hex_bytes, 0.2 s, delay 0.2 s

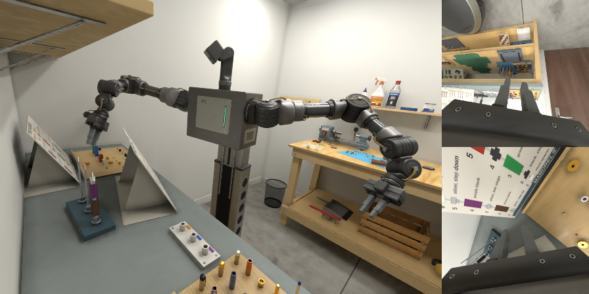R -597 300 926, -12 88 -45, 1 46 89, 27. L 557 366 612, -61 74 -28, 35 -7 -93, 22. Base. Camera 1341, 3 28 96, 100 -9 0

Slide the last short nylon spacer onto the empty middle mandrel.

798A0985172181B668C24800800800800800800CBE800800800
